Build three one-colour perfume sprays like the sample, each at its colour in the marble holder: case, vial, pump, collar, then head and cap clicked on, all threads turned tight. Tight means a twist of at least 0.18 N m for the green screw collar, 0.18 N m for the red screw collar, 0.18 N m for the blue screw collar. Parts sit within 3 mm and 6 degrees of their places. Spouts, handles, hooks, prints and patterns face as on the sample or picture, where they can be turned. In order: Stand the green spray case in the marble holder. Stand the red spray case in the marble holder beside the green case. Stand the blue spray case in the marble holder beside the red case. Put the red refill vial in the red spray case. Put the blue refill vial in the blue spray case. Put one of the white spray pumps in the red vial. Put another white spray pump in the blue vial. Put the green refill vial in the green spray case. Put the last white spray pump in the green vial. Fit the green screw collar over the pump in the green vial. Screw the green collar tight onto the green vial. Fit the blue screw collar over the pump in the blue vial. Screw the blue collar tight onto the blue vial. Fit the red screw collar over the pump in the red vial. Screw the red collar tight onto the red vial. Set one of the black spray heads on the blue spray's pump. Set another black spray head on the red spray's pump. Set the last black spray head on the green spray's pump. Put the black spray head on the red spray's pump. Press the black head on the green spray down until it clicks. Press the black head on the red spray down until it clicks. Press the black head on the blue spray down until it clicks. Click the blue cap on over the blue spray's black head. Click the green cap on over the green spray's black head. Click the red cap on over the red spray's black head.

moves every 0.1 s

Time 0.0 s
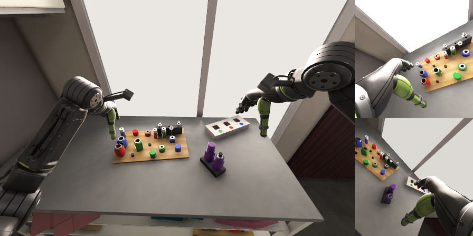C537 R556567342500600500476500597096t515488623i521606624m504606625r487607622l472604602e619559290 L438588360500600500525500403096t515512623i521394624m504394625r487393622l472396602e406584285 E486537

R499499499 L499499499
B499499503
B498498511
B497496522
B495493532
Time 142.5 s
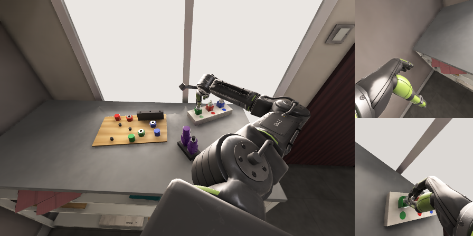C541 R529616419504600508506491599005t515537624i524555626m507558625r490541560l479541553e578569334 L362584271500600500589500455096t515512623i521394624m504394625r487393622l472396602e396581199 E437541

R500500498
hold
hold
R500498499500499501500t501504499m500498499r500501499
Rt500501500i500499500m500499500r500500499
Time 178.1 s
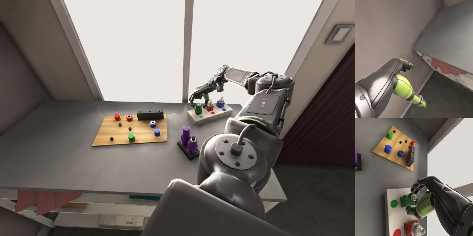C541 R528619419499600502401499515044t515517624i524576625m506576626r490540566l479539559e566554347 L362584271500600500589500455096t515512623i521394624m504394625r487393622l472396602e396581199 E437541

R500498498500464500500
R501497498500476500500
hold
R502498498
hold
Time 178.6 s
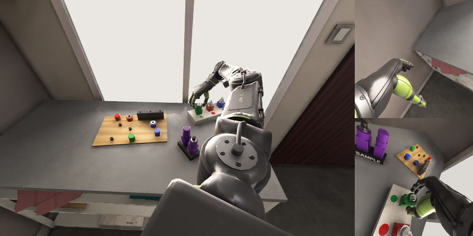C541 R528619419498600502402499479044t515517624i524576625m506576626r490540566l479539559e553555355 L362584271500600500589500455096t515512623i521394624m504394625r487393622l472396602e396581198 E437541

hold
hold
hold
hold
hold
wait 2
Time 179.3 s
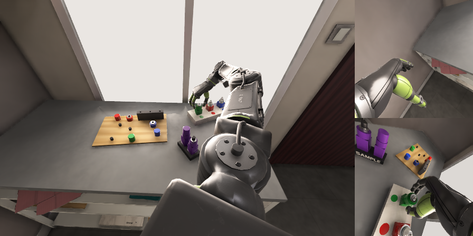C541 R528619419499600501402499479044t515517624i524576625m506576626r490540566l479539559e552555355 L362584271500600500589500455096t515512623i521394624m504394625r487393622l472396602e396581199 E437541

R500498497
hold
R500498497
hold
hold
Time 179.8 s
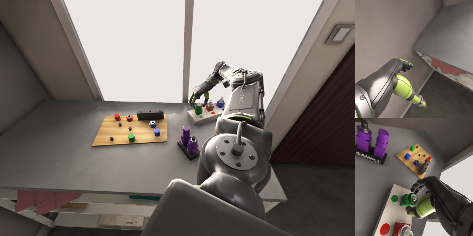C541 R528619419499600501402499479044t515517624i524576625m506576626r490540566l479539559e553555355 L362584271500600500589500455096t515512623i521394624m504394625r487393622l472396602e396581199 E437541

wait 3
Rt500505500i500495500m500494500
R500499498500502500500
Rt500505500i500495500m500494500
R500498498501502500500t500504500i500495500m500494500
R500498498501503500500t500499500i500495500m500494500
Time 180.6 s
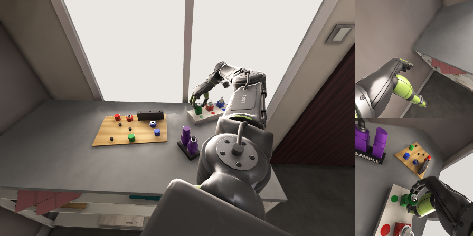C541 R528619419499600502402499483033t515522625i524570625m506569626r490540566l479539559e555555354 L362584271500600500589500455096t515512623i521394624m504394625r487393622l472396602e396581199 E437541

R500498498500503500500i500495500m500499500
R500498498500503500500t500506499i499498500m500497499
R501499498500505500500t501518496i499496498m500494497r500501498l500501498
R501499498500510500500t502526493i498492497m499489495r500500497l501500497
R501499498500518500500t502520495m499490496l501501497
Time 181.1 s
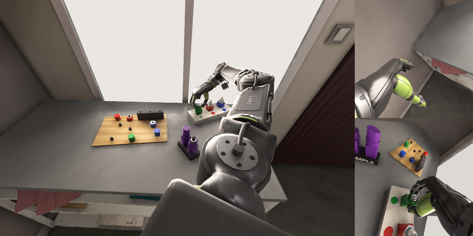C541 R528619419499600501400499496030t514523624i524568625m506568625r490540564l479539557e559555351 L362584271500600500589500455096t515512623i521394624m504394625r487393622l472396602e396581198 E437541

R501499498501532499500i499491498r500500497l501501497
R501499498501543499500m500490497r500500497
R501499497501544500500t503521494i499490497m500489496l500500498
R501499497501540501500t503524493i499489497m500487495r500500497l500500498
R501499498501536501500t503525493i498488497m500486495l500500498
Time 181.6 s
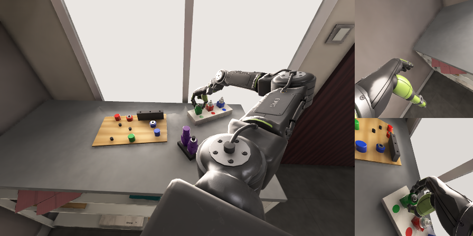C541 R529619419501600502423499564029t515524624i524568625m506568625r491540560l479540554e576549339 L362584271500600500589500455096t515512623i521394624m504394625r487393622l472396602e396581199 E437541

R501499498500531500500r500501497l500501498
R501499498500526500500l500501498
R501499498500523500500
R501499497500523500500r499501499l500501499
R500500497499524500500e490485505
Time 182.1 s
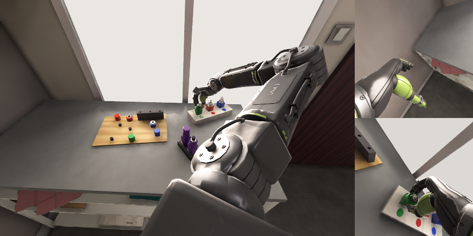C541 R529619419501600502458499591029t515524624i524568625m506568625r490541557l479541552e573534339 L362584271500600500589500455096t515512623i521394624m504394625r487393622l472396602e396581199 E437541

R500500497499525500500
R500500498499526500500r500501499
R501500498500526499500
R501500498500531499500
R501500499500541500500
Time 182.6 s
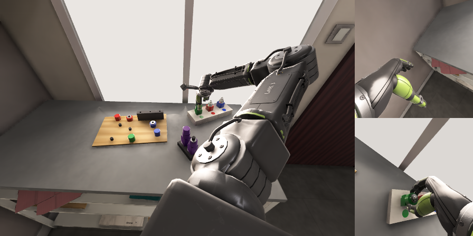C541 R529620419501600501515499599029t515524624i524568625m506568625r490542556l478542551e570534341 L362584271500600500589500455096t515512623i521394624m504394625r487393622l472396602e396581199 E437541

R501500499500549500500
R501500499500553499500
R501499499499555499500
R501499499499554500500
R500499498500545499500
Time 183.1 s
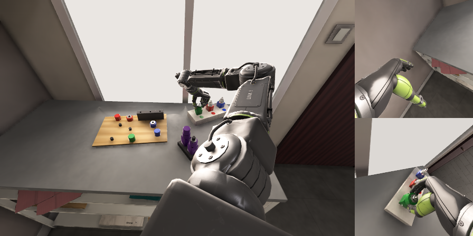C541 R529620419501600499586500551029t514524624i524568625m507568626r490542556l478542551e558549352 L362584271500600500589500455096t515512623i521394624m504394625r487393622l472396602e396581199 E437541

R500498497500524499500
R501498497500507500500
Rt508525492r500501499
hold
hold
hold
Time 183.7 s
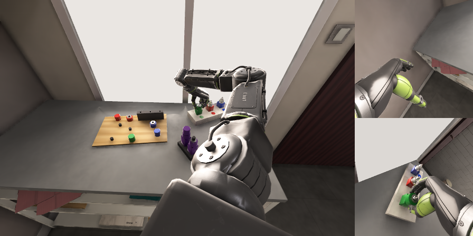C541 R529620418501600499595499531029t511524624i524567625m507569626r490543556l478542551e554552354 L362584271500600500589500455096t515512623i521394624m504394625r487393622l472396602e396581198 E437541

Rt510525492
hold
hold
R500499499500515500500
R500498499500528500500
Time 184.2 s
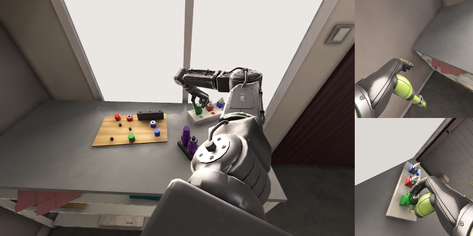C541 R529620418501600499599499517029t512524624i524567625m507569626r490543556l478542551e552554355 L362584271500600500589500455096t515512623i521394624m504394625r487393622l472396602e396581199 E437541

R500498498500521500500
Rt510525493
R500498497500502500500
Rt513525493m498484494
hold
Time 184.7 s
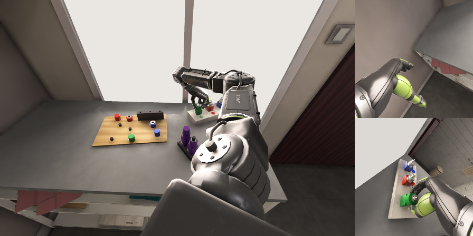C541 R529620418501600499600499505028t511524624i524567625m507569626r490543556l478542551e548557357 L362584271500600500589500455096t515512623i521394624m504394625r487393622l472396602e396581198 E437541

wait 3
Rt513526492m500485494
hold
hold
R501499498500500500500t507513497i499494498m499492497
Rt499500500i499500500m499500500
R501498499500500500500t499498500i500502500m499502500
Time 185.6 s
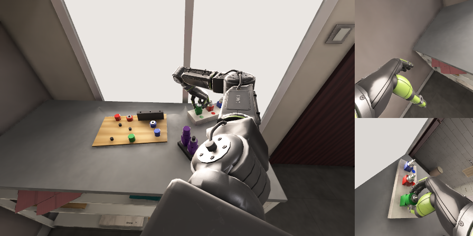C541 R529620418501600498600499505030t513523624i525568625m506569626r490543556l478542551e548557357 L362584271500600500589500455096t515512623i521394624m504394625r487393622l472396602e396581198 E437541

R500497499500499500500t500496500i500504500m500504500
R500490499t501491500i500510500m500510500r500499502l500499501
R499480498t502492500i499511500r500497503l500500503
R490471495500498500500t502495500i499506500m501506499r500498506l500499504
R477470492501496500500t502499500m501501499r500499504l500499503
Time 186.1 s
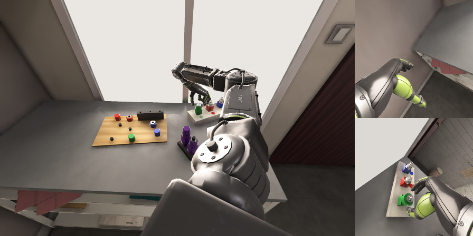C541 R528614418501600498600499507048t513515624i524578625m506578626r490541558l478541553e549556357 L362584271500600500589500455096t515512623i521394624m504394625r487393622l472396602e396581198 E437541

R463486488501493500500t501501500r500500503l501498505
R451504484500491500500r500500502
R446513482500490501500r500500502l501499503
R447514482501490501500r500500502l500500502
R447514482500490501500r500500502e470512506
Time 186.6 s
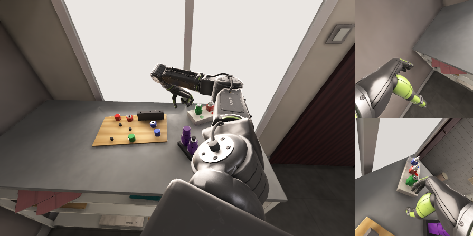C541 R501614409501600499597500524048t515515624i524578625m507579625r490541563l479539559e538562359 L362584271500600500589500455096t515512623i521394624m504394625r487393622l472396602e397581199 E437541

R448514482500490500500r500500502l500500501e467510505
R447513482501490501500r500500502e464512504
R448514482500490501500
R453513484500491501500
R460512486501492500500
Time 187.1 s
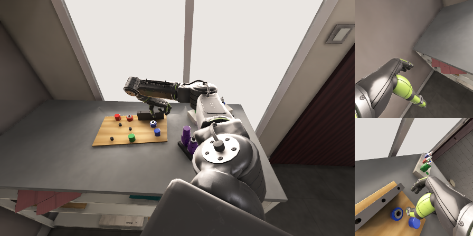C541 R473622400500600499591500541048t515515624i524578625m507579625r490540566l479539560e520569361 L362584271500600500589500455096t515512623i521394624m504394625r487393622l472396602e397581199 E437541

R474511491501495500500
R487510494500497501500
R496506497
hold
hold
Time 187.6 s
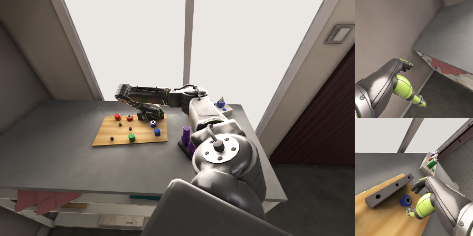C541 R465626398500600500589500546048t515515624i524578625m507579625r490541566l479539560e514572360 L362583271500600500589500455096t515512623i521394624m504394625r487393622l472396602e397581199 E437541

hold
hold
hold
hold
R501499500
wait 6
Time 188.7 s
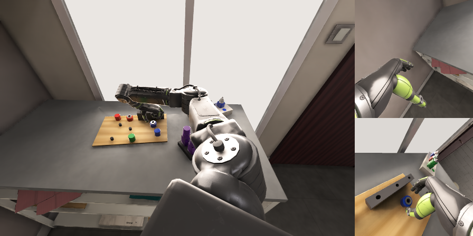C541 R465626398500600500589500546048t515515624i524578625m507579625r490541566l479539560e514572360 L362584271500600500589500455096t515512623i521394624m504394625r487393622l472396602e397581199 E437541

R499507498
R499515498
R500517498
R500515499
R500508499
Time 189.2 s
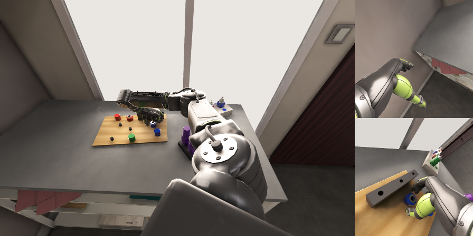C541 R465634398500600500589500546048t515515624i524578625m507579625r490541566l479539560e513575359 L362584271500600500589500455096t515512623i521394624m504394625r487393622l472396602e397581199 E437541

hold
hold
Rt500505500i500495500m500495500
hold
hold
Rt500504500i500496500m500496500
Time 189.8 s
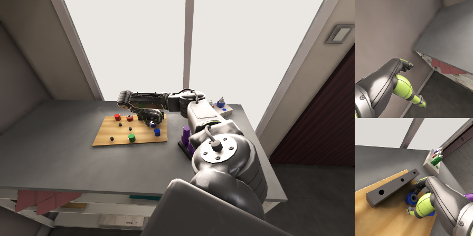C541 R465635398500600500589500546039t515519624i524574625m507574625r490541566l479539560e513575359 L362584271500600500589500455096t515512623i521394624m504394625r487393622l472396602e397581199 E437541

Rt500504500i500496500m500496500
Ri500496500m500496500
Rt500504500i500496500m500496500
Rt500499500i500496500m500495500
Rt501503500i500499500m500499500
Rt501512497i499497499m500497498r500500498l500500498
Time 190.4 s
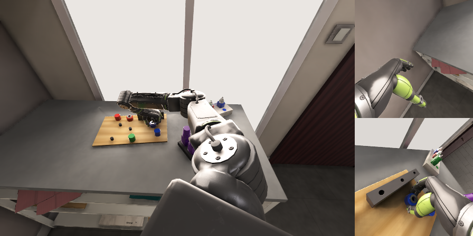C541 R465634398500600500589500546032t515521625i524569625m507569625r490541566l479539560e513575359 L362584271500600500589500455096t515512623i521394624m504394625r487393622l472396602e397581199 E437541

Rt502521495i499494498m499494497r500500497
Rt502521495i499492498m499492497l501500497
Ri499490498m499490497r500500497
Rt501518495m500490497r500500497l501501497
Ri499489497
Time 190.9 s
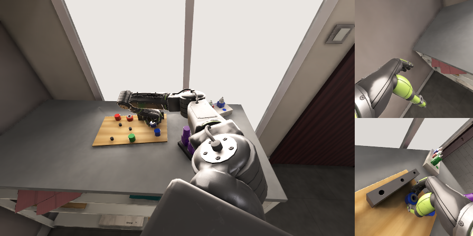C541 R465634398500600500589500546029t515525624i524569625m506569625r490540561l479540556e513575359 L362584271500600500589500455096t515512623i521394624m504394625r487393622l472396602e397581199 E437541

Rr500500497l500500498
Rl500500498
R501497499i498491498r499501497l500500498
R501489499
R502477499t502519495l500501498
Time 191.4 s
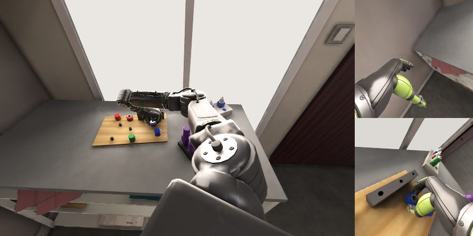C541 R465632398500600500589500546029t515524624i523569625m506569625r490541558l479540553e513574359 L362584271500600500589500455096t515512623i521394624m504394625r487393622l472396602e397581199 E437541

R506464501500497500500
R512457503500494500500i499490498r500501498e516478506
R523463506500489500500e529477505
R533474510500484500500e542483501
R537484512500482500500e545484498
